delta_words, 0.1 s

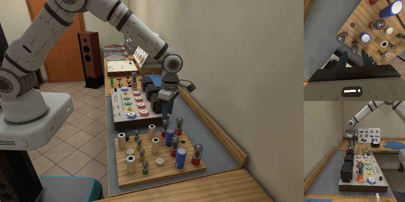R 77 392 607, -1 100 0, -47 0 -88, 42. Base. Camera 532, 1 48 88, 100 -3 0

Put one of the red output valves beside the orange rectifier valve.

R left 2 down 24 away 1 tipaway 0 B500500500
